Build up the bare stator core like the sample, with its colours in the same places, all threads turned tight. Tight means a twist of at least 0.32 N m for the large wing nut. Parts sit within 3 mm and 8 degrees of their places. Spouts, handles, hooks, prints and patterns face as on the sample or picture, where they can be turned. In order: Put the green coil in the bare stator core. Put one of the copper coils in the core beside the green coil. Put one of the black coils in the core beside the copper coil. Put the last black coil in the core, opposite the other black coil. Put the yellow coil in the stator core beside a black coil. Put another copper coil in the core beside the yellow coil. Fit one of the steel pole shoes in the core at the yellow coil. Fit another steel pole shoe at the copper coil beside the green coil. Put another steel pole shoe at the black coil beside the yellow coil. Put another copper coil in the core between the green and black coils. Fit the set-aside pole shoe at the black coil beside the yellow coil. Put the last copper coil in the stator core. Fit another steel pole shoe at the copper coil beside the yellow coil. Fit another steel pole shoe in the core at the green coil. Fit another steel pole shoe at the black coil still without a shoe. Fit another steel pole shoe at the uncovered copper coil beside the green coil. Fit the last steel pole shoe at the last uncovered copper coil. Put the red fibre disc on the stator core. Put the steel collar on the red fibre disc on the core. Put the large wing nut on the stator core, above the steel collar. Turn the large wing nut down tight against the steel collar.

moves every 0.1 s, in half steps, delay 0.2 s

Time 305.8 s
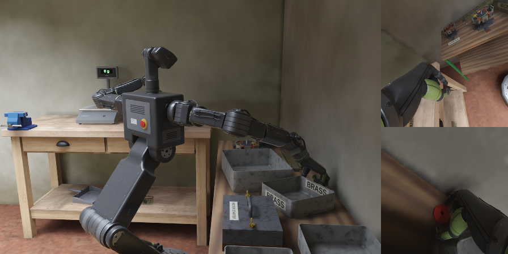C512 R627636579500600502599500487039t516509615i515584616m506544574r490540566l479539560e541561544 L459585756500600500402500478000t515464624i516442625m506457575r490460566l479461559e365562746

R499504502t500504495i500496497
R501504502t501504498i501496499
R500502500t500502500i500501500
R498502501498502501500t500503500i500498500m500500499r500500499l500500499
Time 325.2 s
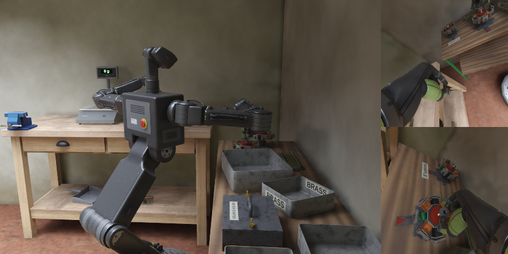C512 R573611687499600502558499581012t517527607i518565608m507545563r490543556l478542550e571567589 L459585756500600500402500478000t515464624i516442625m506457575r490460566l479461559e365563747

R499522498
R499520498
R499512498
R499506498
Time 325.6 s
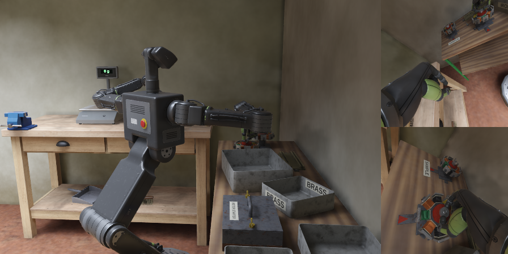C512 R573615686497600501558501581012t517527607i518565608m507545563r490543556l478542550e571568589 L459585756500600500402500478000t515464624i516442625m506457575r490460566l479461559e365563747

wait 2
Rt500504498i501495498
Rt500501499i500498499
Rt500499500i500501500
Rt500496501i500503500
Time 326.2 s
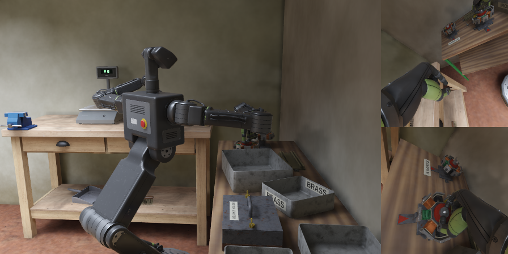C512 R573616686497600501558501581012t517527607i518565608m507545563r490543556l478542550e571569589 L459585756500600500402500478000t515464624i516442625m506457575r490460566l479461559e365563747

Rt499494501i499505500
Rt499494501i499506500m500499505r500498504l500498504
Rt500498499i499506500m500499506l500499503
Rm500500506r500498506l501498505
